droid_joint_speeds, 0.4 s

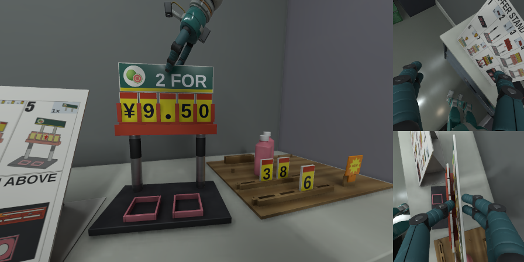R joints 147 1 113 103 85 99 154, 487 -286 361, 43 31 -85, 74 -66 14, 12, tips 0 -16 145, 12 14 147, -12 14 146. L joints 108 102 -52 122 -75 95 -19, 390 323 376, 50 1 -86, 30 -94 17, 126, tips 0 75 145, 12 -74 147, -12 -74 147. Torso joints 472. Base. Head -46 6. Camera 172 -66 226, 69 -71 -11, -72 -70 0

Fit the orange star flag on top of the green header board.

[0.07, 0.07, -0.09, -0.07, -0.11, 0.09, 0.01, 0.86, 0.000, 0.000, 0.000, 0.000, 0.000, 0.000, 0.000, 0.000, 0.000, 0.00, 0.00, 0.00, 0.00, 0.00, 0.00, 0.00, 0.00, 0.000, 0.000, 0.000, 0.000, 0.000, 0.000, 0.000, 0.000, 0.000, 0.000, 0.000, 0.000, 0.000, 0.00, 0.00]
